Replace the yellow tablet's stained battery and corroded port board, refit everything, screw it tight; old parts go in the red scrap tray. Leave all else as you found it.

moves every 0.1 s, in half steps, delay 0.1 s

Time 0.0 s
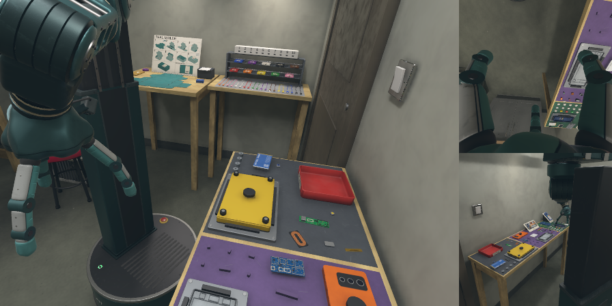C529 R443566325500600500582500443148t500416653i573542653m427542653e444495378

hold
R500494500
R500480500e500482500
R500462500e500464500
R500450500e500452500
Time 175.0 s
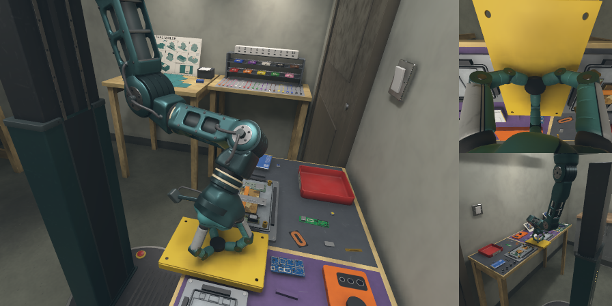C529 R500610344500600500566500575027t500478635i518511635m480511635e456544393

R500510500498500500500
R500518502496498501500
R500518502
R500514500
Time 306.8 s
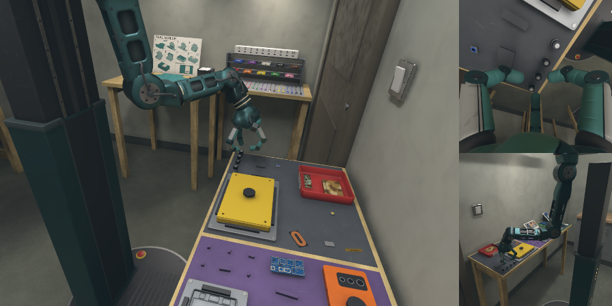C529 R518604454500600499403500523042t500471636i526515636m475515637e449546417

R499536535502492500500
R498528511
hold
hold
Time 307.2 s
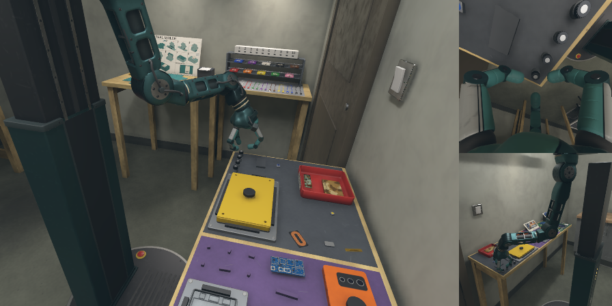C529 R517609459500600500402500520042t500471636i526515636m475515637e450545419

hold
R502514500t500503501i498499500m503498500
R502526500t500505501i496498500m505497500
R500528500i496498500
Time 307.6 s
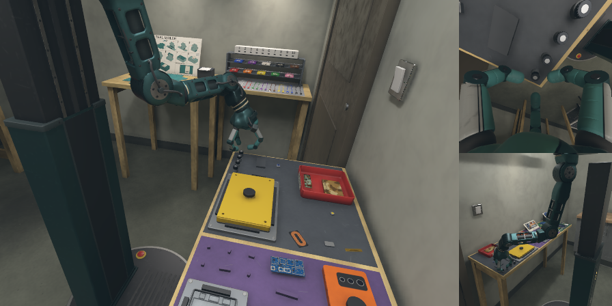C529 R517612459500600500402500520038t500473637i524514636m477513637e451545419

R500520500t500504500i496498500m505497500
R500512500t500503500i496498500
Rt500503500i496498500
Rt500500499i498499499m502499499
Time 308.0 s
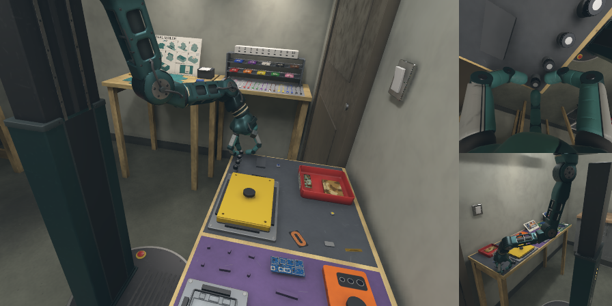C529 R517615459500600500402500520028t500478637i520511636m482511637e451545420

Rt500503497i495497497m506497496
Rt500504500i497498500m503499500
Ri497498501m503498501
Rt500503502i497499502m502499502
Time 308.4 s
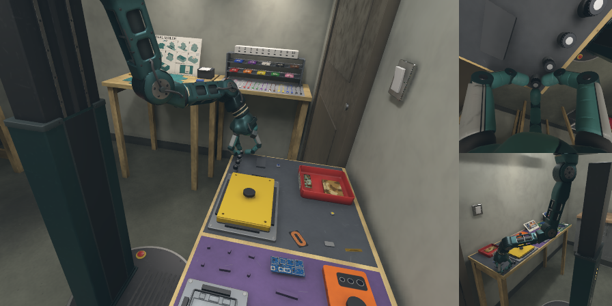C529 R518615459500600500402500520020t500481636i516509635m485509635e451545420

Rt500504500i496498500m504498500
Rt500504500i496498500m504497500
Rt500505500i496497500m504497500
Rt500501499i498499499m502499499
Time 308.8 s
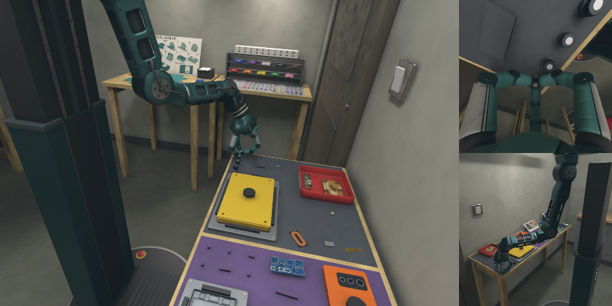C529 R518615459500600500402500520013t500485637i513508637m488507637e451545419

Rt500503496i494497495m506497495
Rt500506495i491495492m509495492
Rt500507495i490494492m510494492
R500498498t500506496i491495494
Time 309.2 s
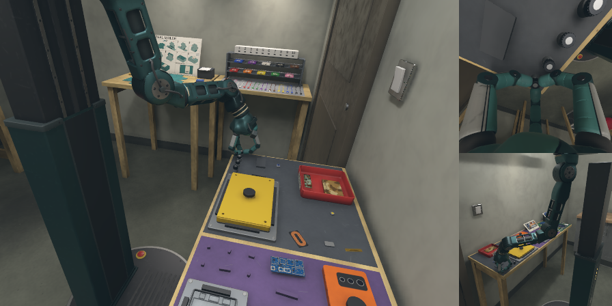C529 R517615459500600500402500520011t500486636i512507636m489506636e451545419

R500488498
R500476498
R500452492500502500500
R502436479500504500500
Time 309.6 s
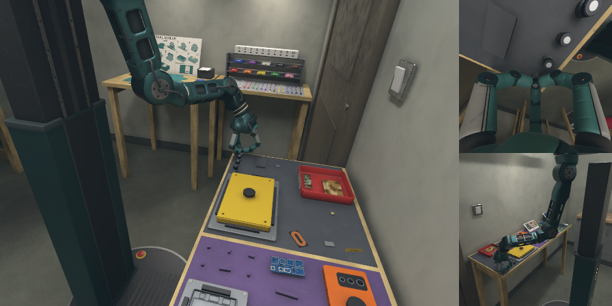C529 R517610458500600500402500520011t500486635i512507636m489506636e450546419

R507448447500508500500
R511472416498510502500
R510490396498514502500
R511496391500514500500
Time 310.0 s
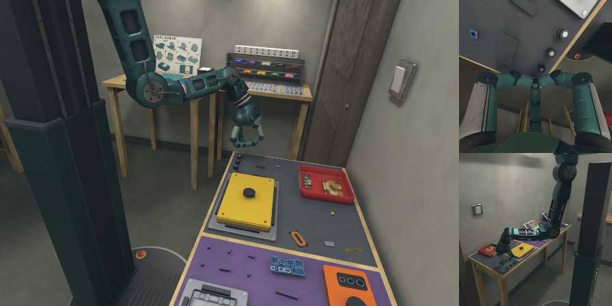C529 R519602443500600500404500527011t500486635i512507636m489506636e446547413

R513500391500514498500
R514502393500514500500
R512502393498514500500
R512500393498514500500
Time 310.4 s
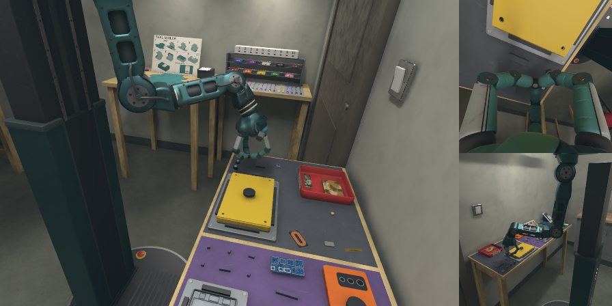C529 R522602420500600500407499537011t500486635i512507636m489506636e442547408

R511500391498516498500
R511500391498516498500
R511500391498514500500
R514500393500514500500
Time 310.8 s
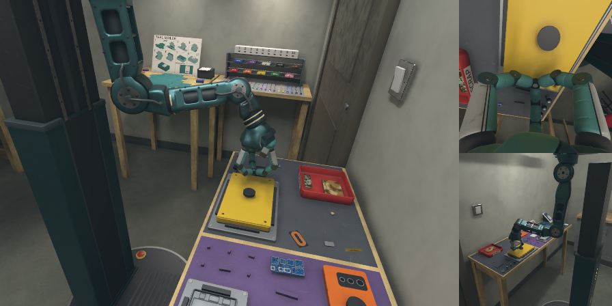C529 R524602397500600500412500547011t500486635i512507636m489506636e443547406

R514500393500514500500
R514498393498514498500
R512500393498514498500
R511502399498514500500
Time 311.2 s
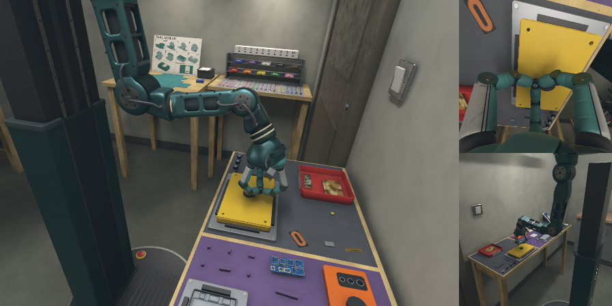C529 R527602378500600500416500554011t500486635i512507636m489506636e449547403

R507514427498510500500
R504524460498506500500
R501520485
hold
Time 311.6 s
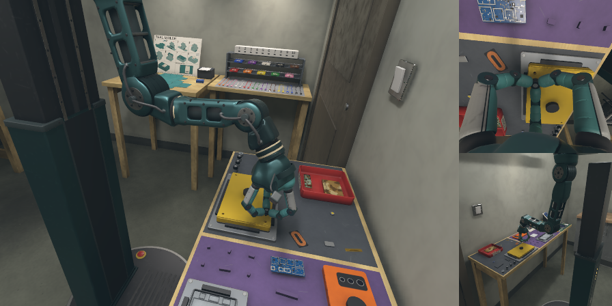C529 R528606364500600500420500560011t500486635i512507636m489506636e453546400

hold
hold
hold
R500512500
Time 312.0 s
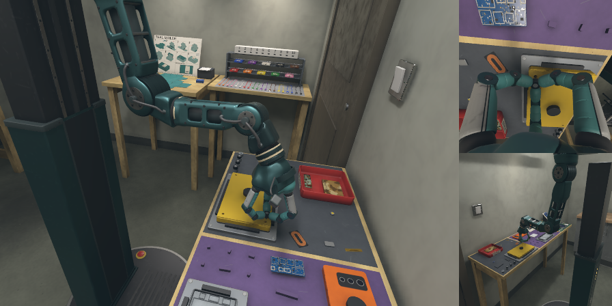C529 R528606364500600500420500560011t500486635i512507636m489506636e453546400

R498520500
R498520502
R498516500
R500508500
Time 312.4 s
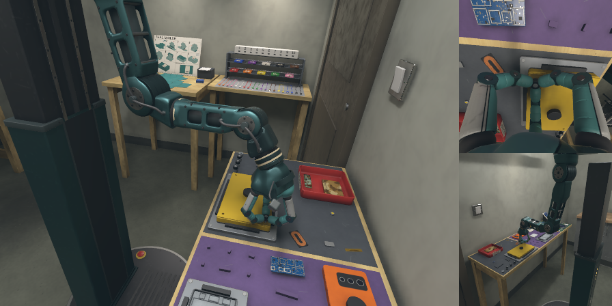C529 R528610365500600500420500560011t500486635i512507636m489506636e453546400

Rt500505497i491495493
hold
hold
hold
R500500500500522500500
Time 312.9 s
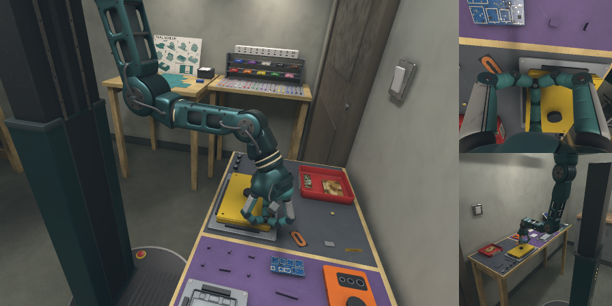C529 R528610365500600500421500561011t500486636i512507636m489506636e453546400

R500500500500550500500
R500500500500580500500
R500500500500600500500
R500500500500610500500
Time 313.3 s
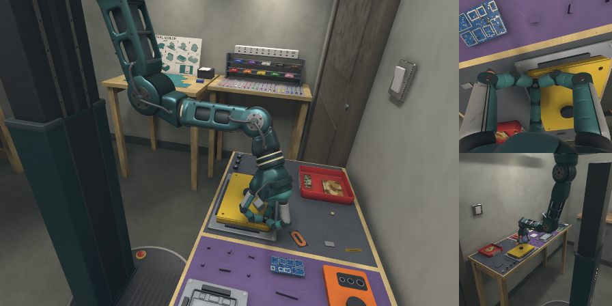C529 R528610365500600500459500591011t500486636i512507635m489506636e458544400

R500500500500612500500
R500500500500612500500
R500500500500612500500
R500500500500614500500
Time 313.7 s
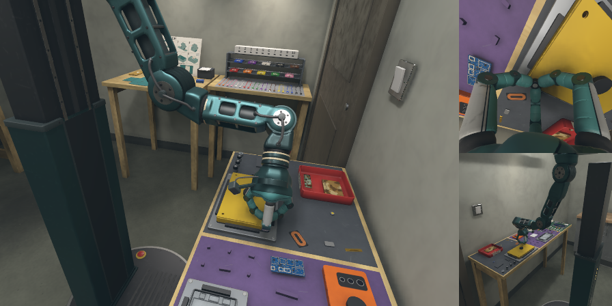C529 R528610365500600500538500593011t500486636i512507635m489506636e472539397

R498500500500614502500
R498500500500612502500
R498500500500612502500
R498500500500612500500
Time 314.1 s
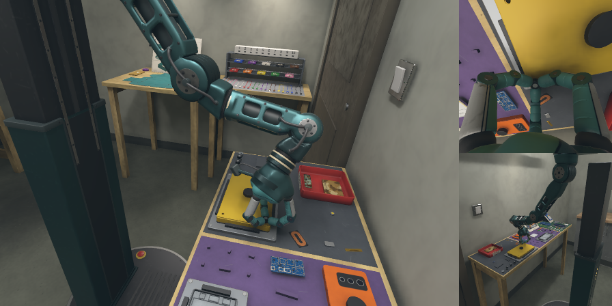C529 R528610364500600500593500536011t500486636i512507635m489506636e486530390

R498500500500612500500
R498500500500612500500
R498500500500612500500
R498500500500612500500
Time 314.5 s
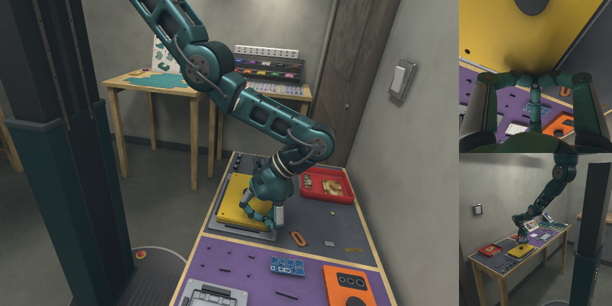C529 R528610364500600500591500458011t500486635i512507635m489506636e490524382

R498500500500612500500
R500500500500612500500
R500500502500612498500
R500500502500612498500
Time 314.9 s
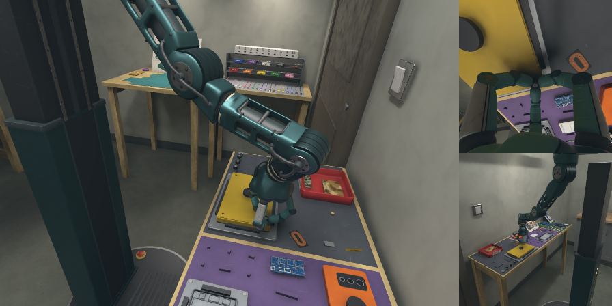C529 R528610364499600500532500405011t500486635i512507635m489506636e481530380

R500500500500612498500
R500500500500612498500
R500500500500612498500
R500500500500612498500
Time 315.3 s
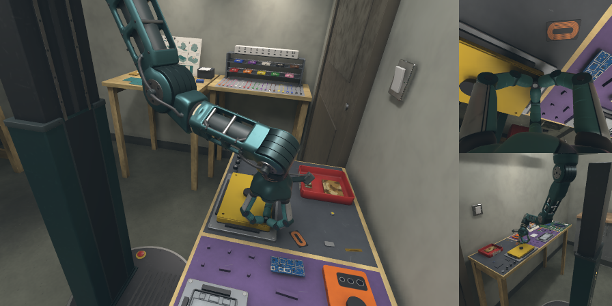C529 R528610364500600500446500416011t500486636i512507635m489506636e467539385

R500500500500612500500
R500500500500614500500
R500500500500612500500
R500500500498606498500
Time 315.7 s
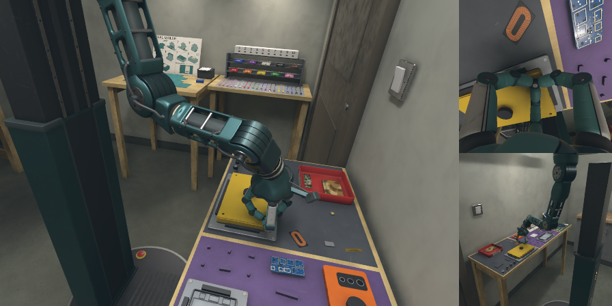C529 R528610364499600500404500472011t500486635i512507635m489506636e456544394

R500500500498600498500
R502498500500570498500
R502498500500532498500
hold
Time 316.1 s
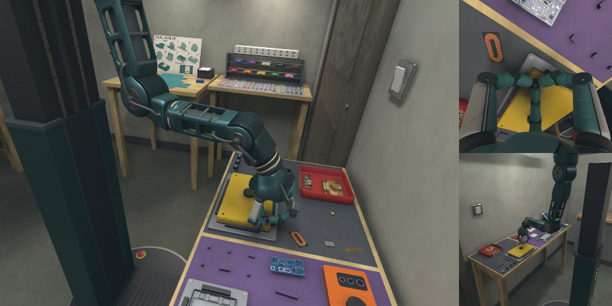C529 R528610365500600499402501522011t500486636i512507635m489506636e452546398

R500498500500500500500
Rt500504498i492495494m509495493
R500500500500496500500t500502499i496498498m504497497
R500500500500490500500t500499500i500500501m500500501
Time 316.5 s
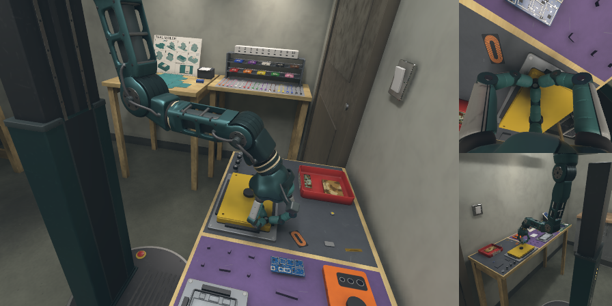C529 R528610365501600499402501520011t500485636i512507636m489506636e452546398

R500500498500474502500i501501500m499501500
R500500498500456502500t500498500m498501500
R500502500500430500500t500498499i502501499m498501499
R500502500502406500500t500496499i503502499m497502499
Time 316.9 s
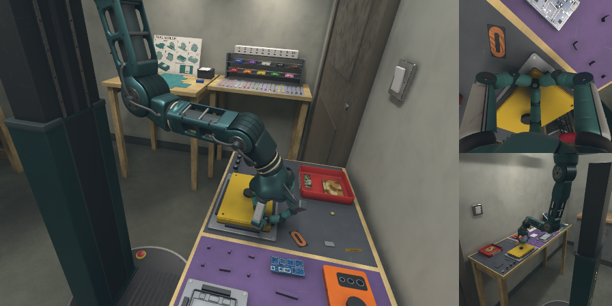C529 R528610364500600499400500490016t500483636i514508636m487508636e454545396

R500500500502392500500t500497500i503502500
R500498498500388500500m497502500
R500498500500388500500i502501501
R502498500500388500500m498501501
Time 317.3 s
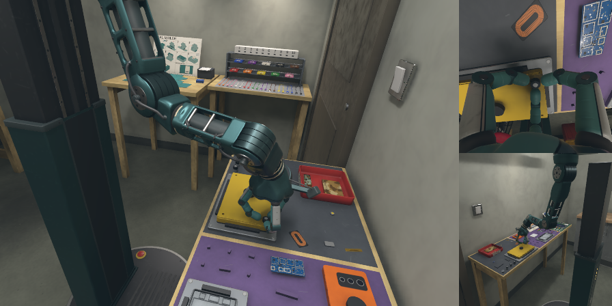C529 R528610365500600500445500417023t500480636i517510636m483510636e463541388

R502500500500388500500
R502500500500390502500
R500500500500390502500
R500498500500388502500
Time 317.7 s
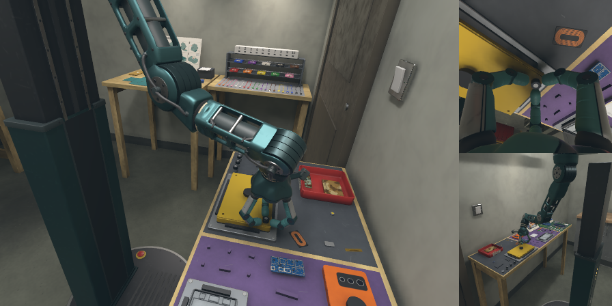C529 R528610364500600500521500402024t500480636i518510636m482510636e476533381

R500498500500388500500
R502498502500390500500
R500500502500390502500
R502498502500388502500
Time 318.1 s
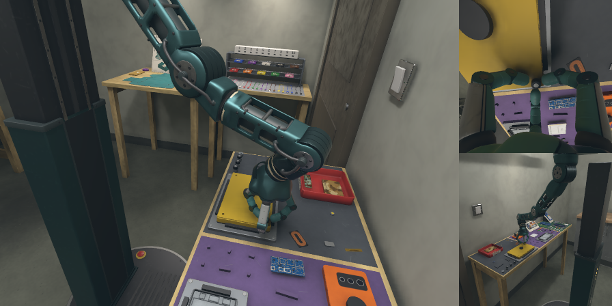C529 R528610364500600500579500439024t500480636i518510636m482510636e488525380

R500498502500388500500
R500500502500390500500
R498500500500390500500
R500500500500390500500
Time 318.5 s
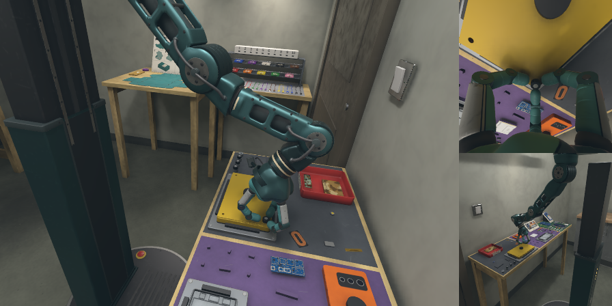C529 R528610364500600501597499524024t500480636i518510636m482510636e488528388

R498500500498388500500
R500500502498388500500
R498500502498390500500
R498500500500390500500
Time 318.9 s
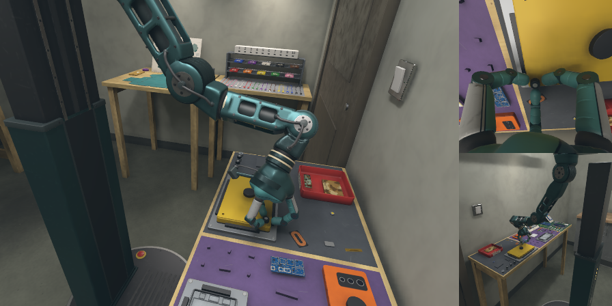C529 R528610365500600500559500581024t500480636i518510636m482510636e477537395

R498500500500388500500
R498500498500390500500
R498500500500390500500
R498500500500390500500
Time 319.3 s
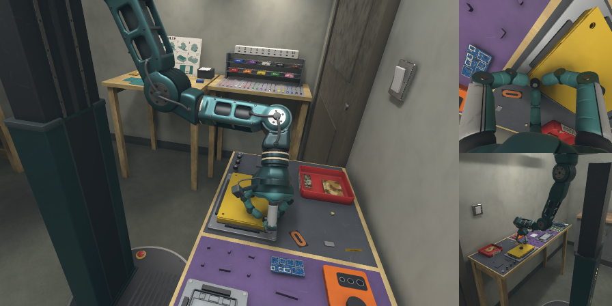C529 R528610365499600500473499596024t500480636i518510636m482510636e462543399

R500500500500392498500
R500500498500398498500
R500500498500420498500
R500500498500458498500
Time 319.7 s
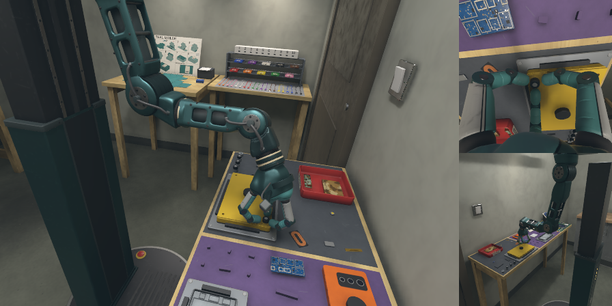C529 R528610365500600500421500561024t500480636i518510636m482510636e453546400

hold
R500500500
hold
hold
hold
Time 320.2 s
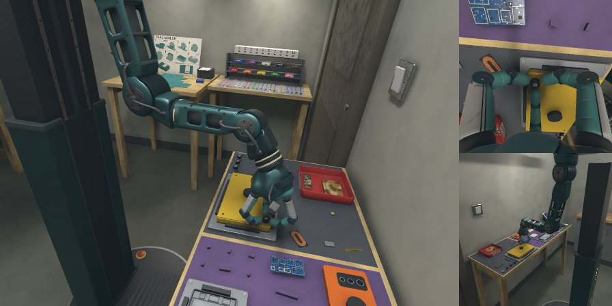C529 R528610364500600500420500560024t500480636i518510636m482510636e453546400

R498500500
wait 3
Rt500505500i496498500m504498500
hold
Rt500504501i496498500m504497500
Rt500499500i496498500m504497500
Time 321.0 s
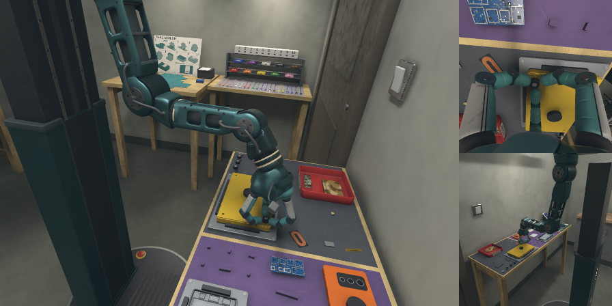C529 R528610364500600500420500560016t500484636i514508636m486508636e453546400

Rt500498500i496498500m504497500
Ri496498500m502499500
Rt500502499i499499498m502499498
Rt500505498i495497496m506497496
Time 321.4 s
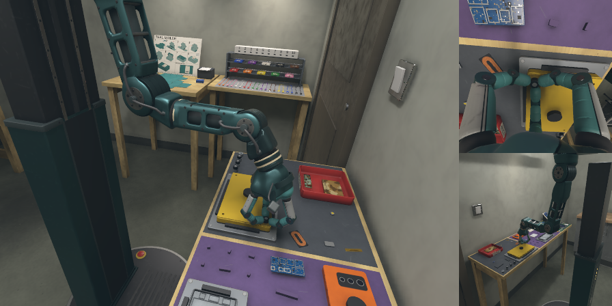C529 R528610365500600500420500560014t500482636i512507637m488507637e453546400

Rt500506497i494496495m507496494
hold
R498500500500516500500
R498500500500554500500
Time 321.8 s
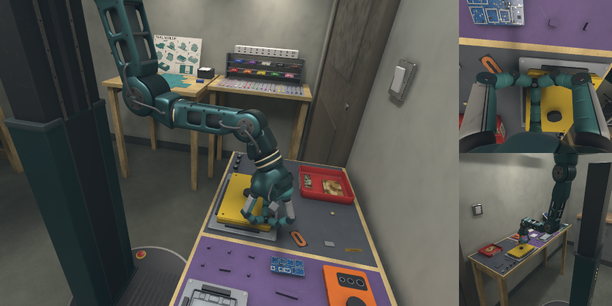C529 R528610365500600500421500561011t500484636i511506636m489507636e453546400

R500500500500584500500
R500500500500602500500m507496495
R500500500500612500500t500505497i493496495m508496494
R500500498500618502500t500506496i492496494m509495493
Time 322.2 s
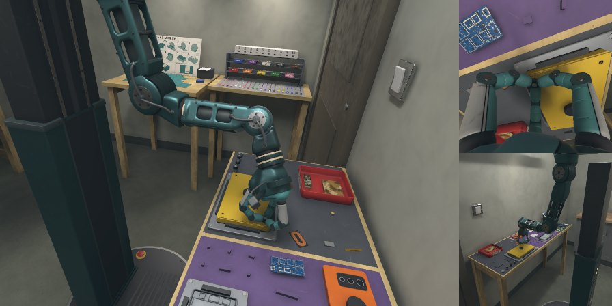C529 R528610365500600500470500595011t500484636i511506635m489507636e461544399

R500500498500618502500i491495494m510495493
R500500498498616500500
R500500498498616500500i491496494
R498500498500618502500
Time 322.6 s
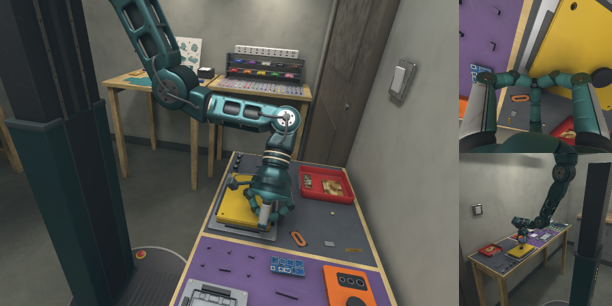C529 R528610365500600499551500586011t500485635i511506635m489507636e476537396

R498498498502618502500
R498500498502618500500
R496500499502616500500
R496498499502618500500
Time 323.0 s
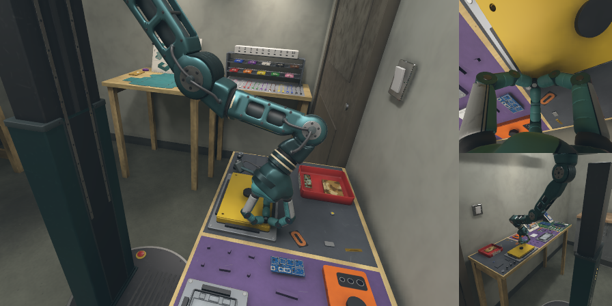C529 R528610365500600499598500520011t500485635i511506636m489507636e488527388

R496500499502618500500
R496500501502618500500
R496500501502618498500
R496500501502618498500
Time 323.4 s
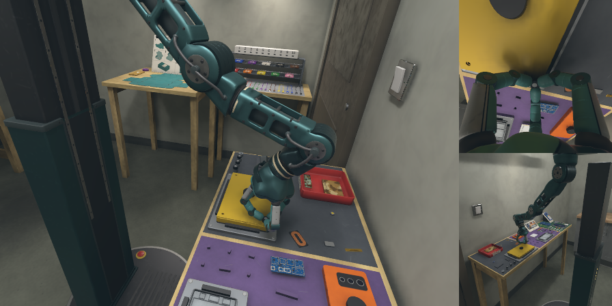C529 R528610364499600499580500441011t500485635i511506636m489507636e487525380

R497500503502618498500
R497500503502618498500
R497500503502618498500i490496493m510496493
R497500503502618498500i490496493m510496493
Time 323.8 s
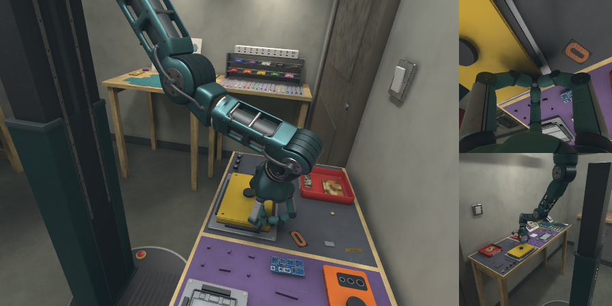C529 R528610364499600499510499401011t500485635i511507636m489506636e475534381

R498500502501618496500i490496493m510496493
R499500504499618496500i490496493m510496493
R499500504499618496500i490496493m510496493
R498500502499618496500i490496493m510496493
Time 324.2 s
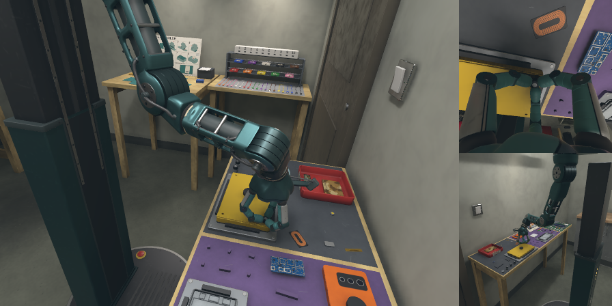C529 R528610364499600500433499426011t500485635i511507636m489506636e461542389

R500500502499618496500i490496493m510496493
R500498502500612498500i490496493m510496493
R500498502499604496500i490496493m510496493
R502498502497574497500i490496493m510496493
